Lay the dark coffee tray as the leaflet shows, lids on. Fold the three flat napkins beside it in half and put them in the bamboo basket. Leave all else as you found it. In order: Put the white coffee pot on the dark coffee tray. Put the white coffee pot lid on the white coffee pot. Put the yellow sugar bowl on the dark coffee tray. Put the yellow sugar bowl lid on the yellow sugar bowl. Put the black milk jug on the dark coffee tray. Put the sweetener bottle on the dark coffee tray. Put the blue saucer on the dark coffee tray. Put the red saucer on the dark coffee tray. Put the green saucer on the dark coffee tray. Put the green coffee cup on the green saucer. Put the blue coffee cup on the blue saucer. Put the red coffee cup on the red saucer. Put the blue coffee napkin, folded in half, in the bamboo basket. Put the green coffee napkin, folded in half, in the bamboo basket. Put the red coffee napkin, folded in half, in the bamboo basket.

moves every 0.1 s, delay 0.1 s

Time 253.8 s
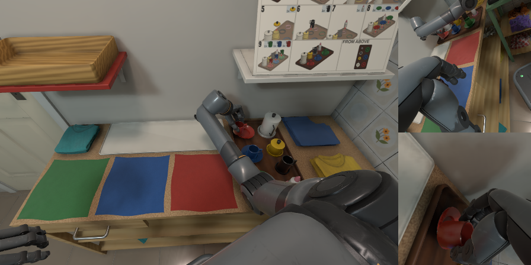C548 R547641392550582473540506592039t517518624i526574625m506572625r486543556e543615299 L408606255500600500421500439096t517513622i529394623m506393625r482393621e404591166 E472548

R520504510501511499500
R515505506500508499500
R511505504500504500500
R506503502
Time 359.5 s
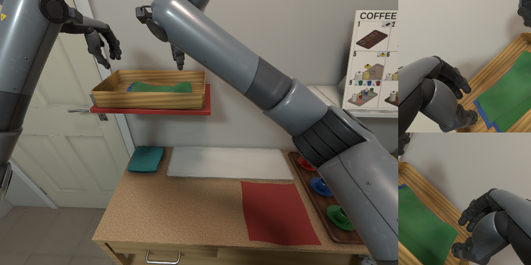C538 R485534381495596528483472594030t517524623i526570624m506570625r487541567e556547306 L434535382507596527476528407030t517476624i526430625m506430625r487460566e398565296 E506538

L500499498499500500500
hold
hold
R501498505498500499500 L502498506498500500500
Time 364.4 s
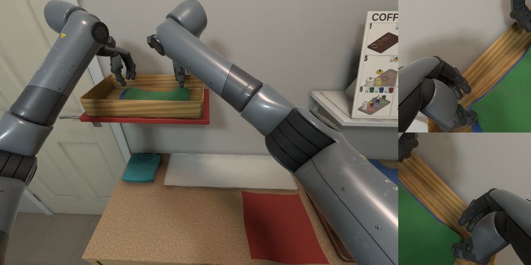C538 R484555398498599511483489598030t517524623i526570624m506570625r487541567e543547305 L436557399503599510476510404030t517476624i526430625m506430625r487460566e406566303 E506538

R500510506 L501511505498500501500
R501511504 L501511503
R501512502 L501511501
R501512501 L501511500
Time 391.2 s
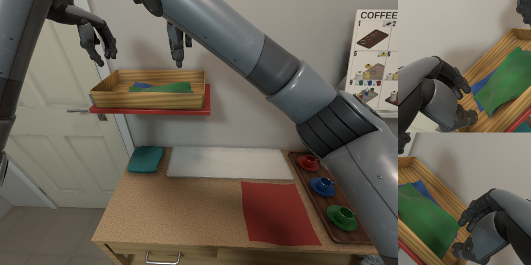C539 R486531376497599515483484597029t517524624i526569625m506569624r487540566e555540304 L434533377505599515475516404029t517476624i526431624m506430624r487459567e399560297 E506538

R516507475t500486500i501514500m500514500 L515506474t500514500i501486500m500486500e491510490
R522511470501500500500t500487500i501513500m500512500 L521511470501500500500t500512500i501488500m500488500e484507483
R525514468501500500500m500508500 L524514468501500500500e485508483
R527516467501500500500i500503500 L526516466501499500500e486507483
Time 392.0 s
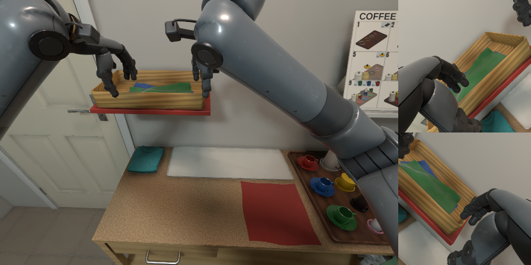C538 R506544354497598519484481597060t517508624i527585625m506585625r487540566e584559300 L454546355504598519476519405060t517491624i527415624m506415624r487459567e391566289 E506538

R538529495498500500500 L538529496
R537528495 L537528495
R536527494 L536527494499500500500
R536527493499500499500 L536527493
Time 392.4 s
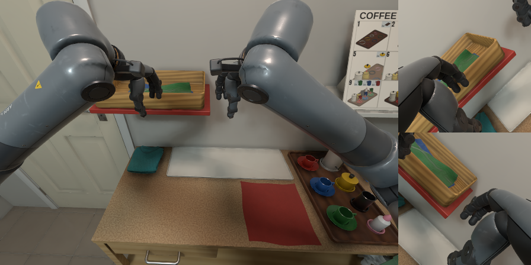C538 R520555351496598518483482597060t517508624i527585625m506585625r487540566e595567292 L469557352504599517476517405060t517491624i527415624m506415624r487459567e394569291 E506538

R537528494 L537527494499500500500
R537529495498501499500 L537528495
R537528495 L537528495499500500500
R536528495e520520465 L537528495
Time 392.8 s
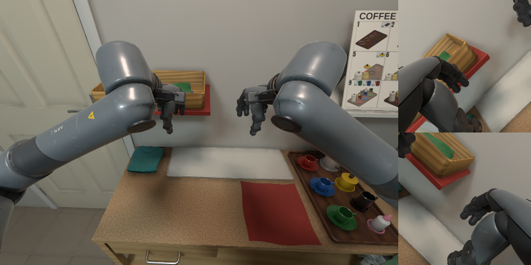C538 R538569349498599516484484597060t517508624i527585625m506585625r487540566e609578276 L486570350503599515476515404060t517491624i527415624m506415624r487459567e404573299 E506538

R537528494e517521463 L537528494499500500500
R537528494499500500500 L536528494
R537528494 L536528494499501500500
R536528494499501500500 L536528495
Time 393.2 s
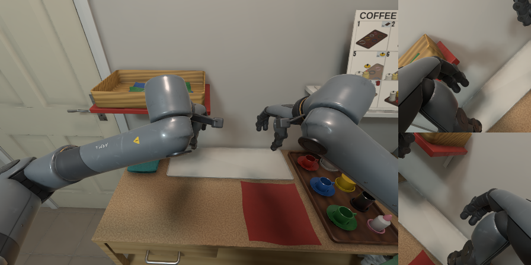C538 R554581346498599515483485597060t517508624i527585625m506585625r487540566e616585259 L502583347503599513476514404060t517491624i527415624m506415624r487459567e414577305 E506538

R535529495 L536529495499500500500
R535530495498500499500 L535531495
R534532496498500499500 L533532496498500500500
R532533497498500499500 L532533497498500501500
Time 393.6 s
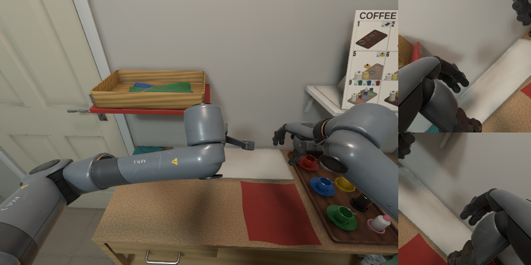C538 R568592344498599513484487598060t517508624i527585625m506585625r487540566e619588247 L516594346503599512476512404060t517491624i527415624m506415624r487459567e423581307 E506538

R530534497498500499500 L531534498498500501500e524507503
R529536497497500499500 L530535499497500501500
R528537498497500499500 L528536499497500501500
R527538498497500499500 L527538499497500501500
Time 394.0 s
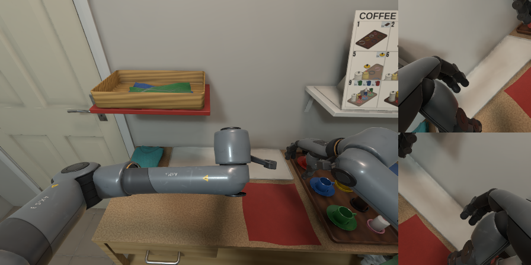C538 R583609343500600509483491598060t517508624i527585625m506585625r487540566e620591234 L531611345501600507476507403060t517491624i527415624m506415624r487459567e438586308 E506538

R527538498497500499500 L527538500497500501500
R526538498497500500500 L527537500497500500500
R525538499497500500500 L526537499497500500500
R523539499497500499500 L524539499498501501500e523507495
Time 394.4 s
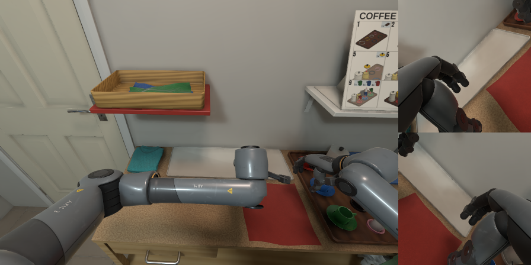C538 R594625342500600504483496598060t517508624i527585625m506585625r487540566e619593229 L543627344499600503476502403060t517491624i527415624m506415624r487459567e449591306 E506538

R518540499 L518541500e518507495
R511541499499500499500 L511541500499500500500e512510493
R504538499 L505538500e507511492
R501533499 L501533500
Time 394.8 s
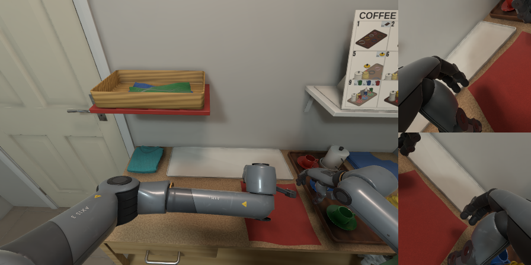C538 R601641342501600501483499598060t517508624i527585625m506585625r487540566e617596229 L549643344497600500475500403060t517491624i527415624m506415624r487459567e454593304 E506538

R500528499 L499527500
R500522499 L499522500
R499516500 L500516500
R499510500 L500510500
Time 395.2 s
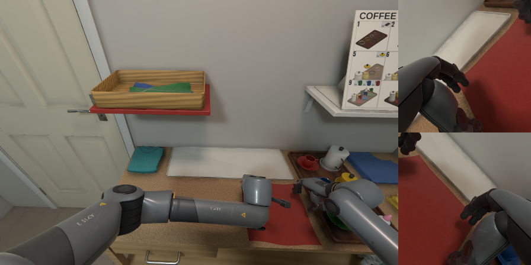C538 R601653342501600501483499598060t517508624i527585625m506585625r487540566e615600228 L550655344498600500475500403060t517491624i527415624m506415624r487459567e456597302 E506538

R500504500 L500505500
hold
R500500500
hold
R499500500 L499500500
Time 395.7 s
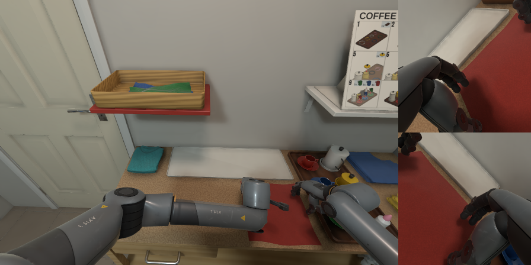C538 R601656342502600502483499598060t517508624i527585625m506585625r487540566e614601228 L550658344498600500475500403060t517491624i527415624m506415624r487459567e456598301 E506538

hold
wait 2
R500503500 L500503500
R500508499 L500508500
R500512499 L500512499
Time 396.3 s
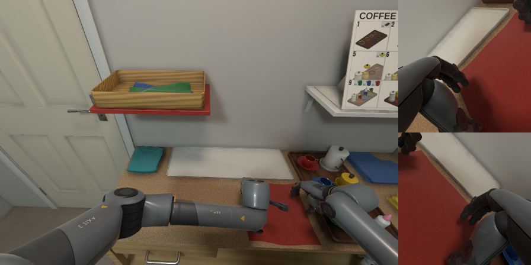C538 R601657342501600501483499598060t517508624i527585625m506585625r487540566e614601229 L550659344498600500475500403060t517491624i527415624m506415624r487459567e456598301 E506538

R500515499 L500514499
R500515500 L501514499
R500514499 L500513500
R500511499 L500511500
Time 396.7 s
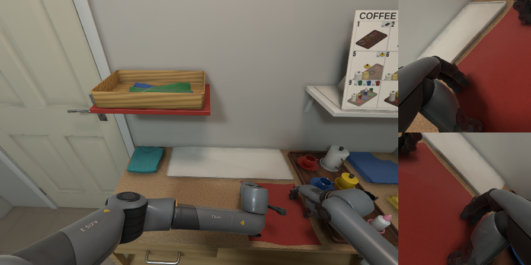C538 R601663342501600502483499598060t517508624i527584625m506585624r487540566e612603229 L550665344498600500476500403060t517491624i527415624m506415624r487459567e457600299 E506538

R500511498 L499509500
R500509499
R501508499 L500508501
R501507499 L499507500
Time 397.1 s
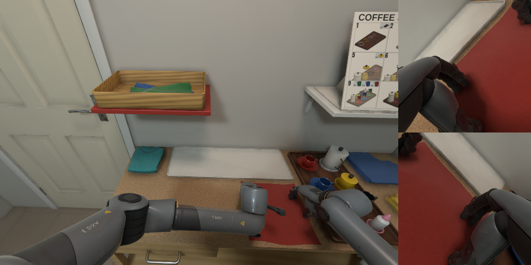C538 R602663343502600502483498598060t516508623i527584625m506585624r487540566e612604230 L550666345498600500475500403060t517491623i527415624m506415624r487459567e459601299 E506538

Rt501501500 L499506500
hold
R500506499 L500505500
Rt501502500i500501499
hold
Li500500501
Ri500500501 Lm500501501
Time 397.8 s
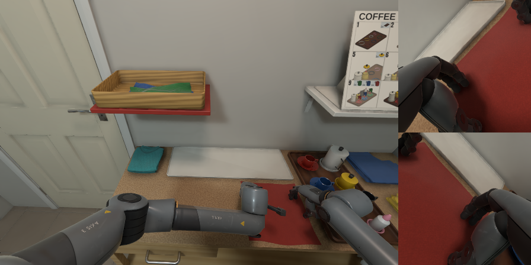C538 R601663343502600502483498598061t516508623i527585624m506585624r487540566e612603230 L550665344498600500476500403060t517491623i527415624m506415624r487459567e458601299 E506538

Ri500500501
Rt501506500i499494500m500495500 Lt500495500i500504500m500505500
Ri500495500 Li500503499
hold
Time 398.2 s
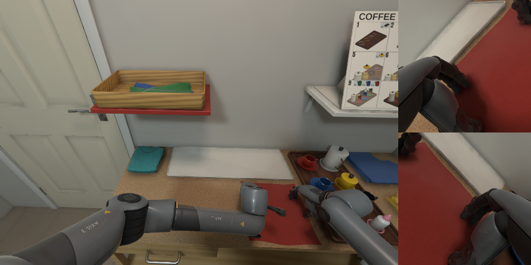C538 R601663343502600502483498598058t516508623i527582625m506583624r487540566e612603230 L550665344498600501476500403058t516491623i527417625m506417625r487459567e458601299 E506538

Rt501501500i500495500m500495500 Lt500495500i500504500m500505500
R501505499m500495500 L499505501t501494500i500505500m500505500
Rm500495500 Lt501499500
Ri500495500m500495500 Li500505500m500505500
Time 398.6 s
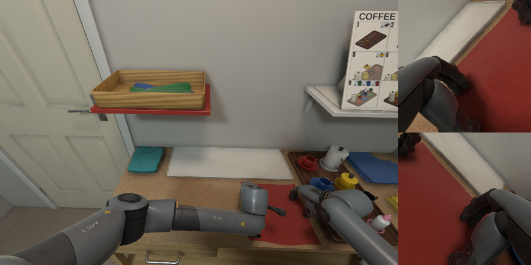C538 R601663343502600502482498598056t516508623i527581625m506579624r487540566e612603229 L550665344498600501475500403054t516490623i527419625m506420625r487459567e458601299 E506538

Rm500495500 Li500505500m500505500
R501506498i500495500m500495500 Lm500505500
Rm500495500 Li500505500m500505500
Ri500495500m500495500 Li500505500m500505500
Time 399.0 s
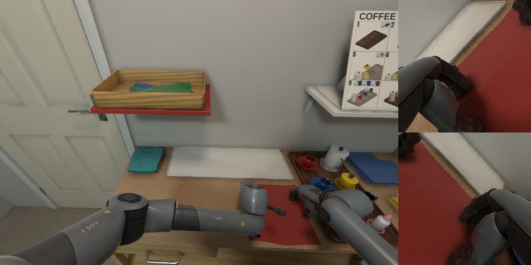C538 R601663343502600502482498598053t516507623i527579625m506574624r487540566e612603229 L550665344499600501475500403052t516491623i526422625m506423625r487459567e458601299 E506538

Ri500499500m500495500 Lm500505500
R501506498498501500500m500495500 Li499505500m500506500
Rm500495500 Li499506500
Ri500499500m500495500 Lm500501499
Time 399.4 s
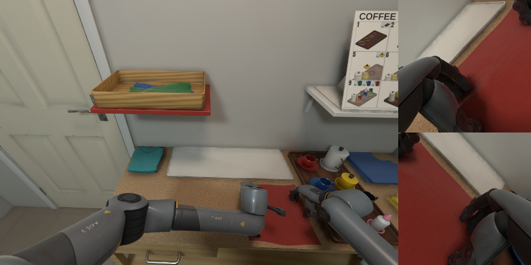C538 R601663343501600502483498599050t517508623i527580625m506569625r487540566e612603229 L550665345499600501475501403050t517491623i526424625m506426625r487459567e458601299 E506538

R501506498m500495500 Lt500499500i499507499
Rt500513500i500495500m500495499r500500499 Lt500493500i500505499m500504499
Rt501524497i499490498m500491496r500500497 Lt501482499i499510498m500508498r500500498
Rt502533494i499485497m500486494 Lt502471496i499514497m500513497r500500497
R501506499499500500500t503530493i499484497m500488495r500500497 Lt503468494i499515497m500513496
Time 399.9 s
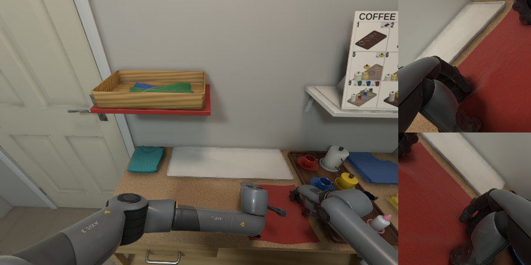C538 R601663342502600501483499599023t517526622i526572623m506559621r487541564e612604230 L550665344499600500475500403032t516483623i525433623m506435623r487459565e458601299 E506538

Rt502520495i499487498m500490498r500500497 Lt503472493i499512497m500511497r500500497
Rt501510497i499488498m500492499 Lt502482495i499510498m500510498r500500497
Rt500508498i499489498m500492499r500500497 Lt501490497i499510498m500508499
Rt500509497i499490498m500491497 Lt501490497i499510498m500507499r500500497
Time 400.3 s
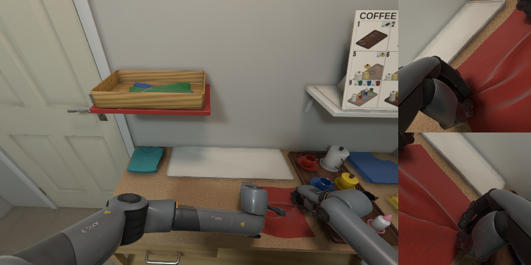C538 R601663342501600502483498599000t519542618i525561622m506552621r487541561e612604229 L550666344499600500475500403000t519460619i525441622m506445621r487459562e458601298 E506538

Rt500510497i499491498m500490497r500501497 Lt501488496i499511498m500508498
Rt501511496i499491498m500489497 Lt501487495i499512497m500509497r500499497
Rt501513495i499490497m500489496r500501498 Lt501486494i499513496m500510496
Rt501514494i499490497m500488495r500501498 Lt501484494i499514496m500511496r500499498
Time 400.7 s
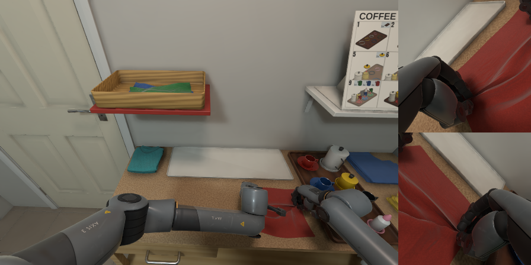C538 R601663343501600502483498599000t519541619i524557622m506549622r487541558e612604229 L550665344499600501475500403000t518460620i524444623m506448622r487459559e458601299 E506538

Rt501515494i499490497 Lr500499498
Rt501516494m500488495r500501499 Lt502482493i499514495m500511495
Rt501519492i499489496m500487493 Lt502478491i499516494m500513494r500499499
R502505497t502520491i499489496m500486493 L498505499t502477490i499517493m500513493
R502504497t502521490i499488495m500486492 L498504499m500514493
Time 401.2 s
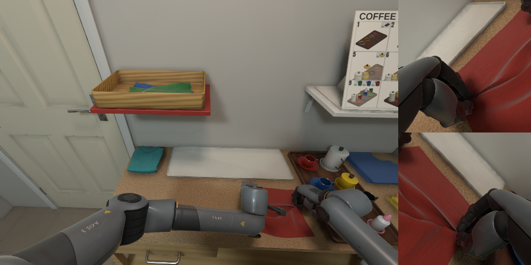C538 R601663343502600502483498599000t519541620i524555623m506547623r486543556e612604229 L551665345499600501475501403000t518461621i524445624m506450623r486457556e458601299 E506538

R502504498t502521490m500486492 Lt502476489i498518493m500514492
R502504498t502522490i499487495m500486492 L498504499
R502503498 L498503499m500514492
Lt503475488i498519492m500514492
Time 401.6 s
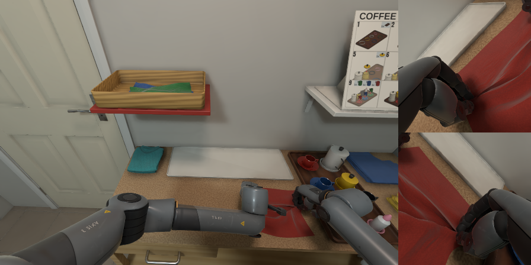C538 R601662342501600502483499599000t520546619i524553623m506543623r486543556e612603229 L551665344499600501475500403000t518461622i524446625m506451623r486457556e458601299 E506538

Ri499487495 L498504499t503474488
R501502499t502516492m500497497 Lm500514492
Rm500497498 Lm500515492
R500501501500500500500i499485494 L500500501500500500500i498519492
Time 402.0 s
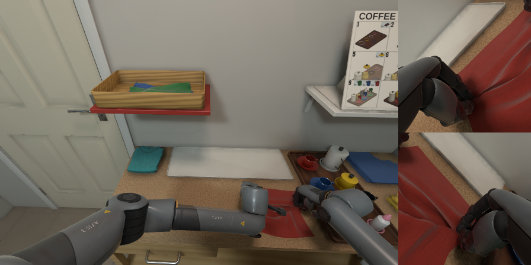C538 R601663342501600501483499599000t518548619i524555624m506537618r486543556e612603229 L550665344499600501475500403000t518462622i524447625m506452624r486457556e458601299 E506538

Lt503473487
Lt503472487m500515491
Rt503517492i499484493 Li498519492
Lt503471487
R500500500 Lm500515491
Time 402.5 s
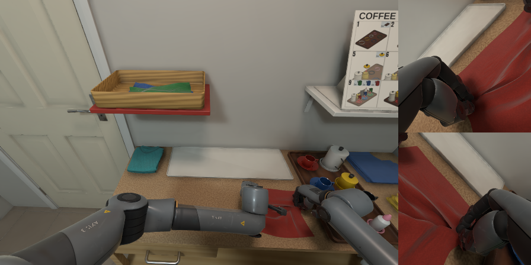C538 R601663342501600502483499599000t517548619i524555624m506537618r486543556e612603229 L551664344499600501475501403000t518463622i524448625m506453624r486457556e458601299 E506538

R500499500t503517491 L499500500t503470486i498519491
R500497500 L499497500
R500493500 L499494500
R500491500 L500491500
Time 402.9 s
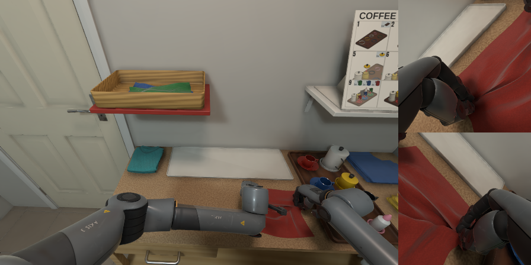C538 R601662342501600501483499599000t517549619i524555624m506537618r486543556e612603229 L550664344499600501475500403000t518463623i524449625m506453624r486457556e457600299 E506538

R500490500 L500490500
R500490500 L500490500
R500490501 L500490500
R500490501 L500490500
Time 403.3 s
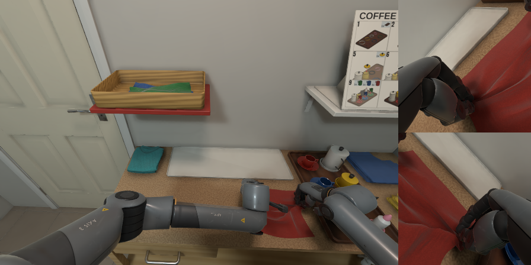C538 R601657342501600501483499599000t517549619i524555624m506537618r486543556e614601228 L550659344499600501475500403000t518463623i524449625m506453624r486457556e456599300 E506538

R500491500m500501498 L500491500
R500493500 L501493500
L500496500
R500499500t502510494i499487495m500502501r500501498 L500499500
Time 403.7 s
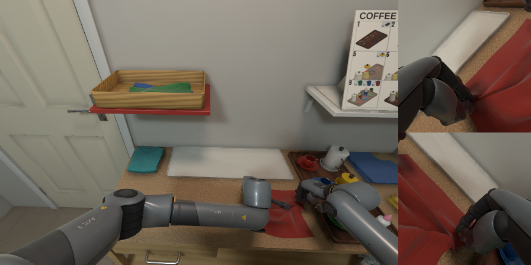C538 R601654342501600501483499599000t517550619i524555625m506538617r486543556e614600228 L550656344499600501475500403000t518463623i524449625m506453624r486457556e456599300 E506538

Rt501502498i499491497m500505504
Rt500494501i500495499m500508506r500501498
Rt498488503i500499500m500511507r500501499
R499501499500501500500t498488503i500501500m500512506r500501500
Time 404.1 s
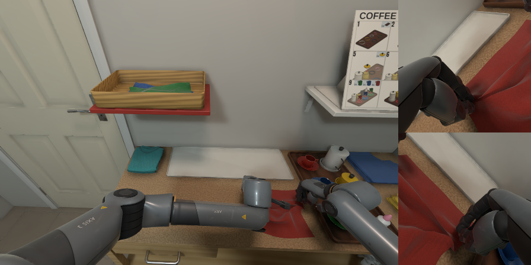C538 R601654342501600501483499599000t518548619i524556625m506539618r486543555e614600228 L550656344499600501475500403000t518463623i524449625m506453624r486457556e456599300 E506538

R498501498500502500500t497482503i501509501m500520507r500498504
R497501497500504500500t498476503i502518501m500529506r500499507
R497501496500505500500t499478501m500525501r500498507
R497502496500505500500t500486501i501513500r500499505
